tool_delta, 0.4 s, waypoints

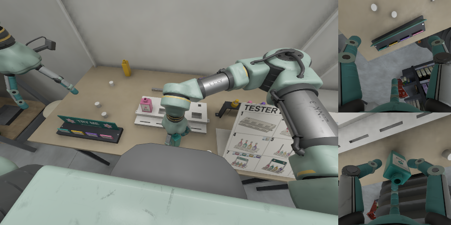R 21 480 222, 0 100 0, 57 0 -82, 62, tips 0 -39 146, 34 19 146, -34 20 147. L -406 291 301, 0 100 -1, 100 0 -6, 142, tips 0 82 147, 71 -41 147, -71 -41 147. Base. Head 9 55. Camera 1391, 0 82 58, 100 0 0

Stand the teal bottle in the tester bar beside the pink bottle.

R500500500500500500485t500509500i493497500m508495500 L500500500
